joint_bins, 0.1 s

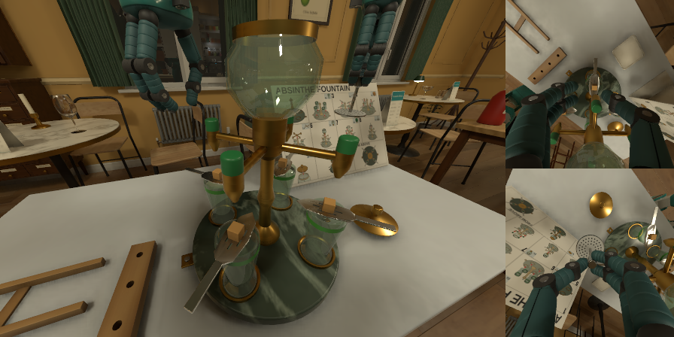R joints 97 52 -63 74 92 -100 -112, 567 -197 293, 0 1 -100, -91 42 0, 3, tips 0 -10 145, 12 10 146, -12 8 146. L joints 102 54 -75 98 -80 90 40, 478 122 265, 0 0 -100, 90 -43 0, 34, tips 0 26 145, 12 -25 147, -12 -25 147. Torso joints 467. Base. Head 1 30. Camera 198 2 301, 87 2 -50, 2 -100 0

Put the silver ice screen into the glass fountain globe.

137 130 127 130 135 122 132 0 128 127 128 128 128 128 128 128 128 128 128 128 128 128 128 128 68 128 128 128 128 128 128 128 128 128 128 128 128 128 128 128
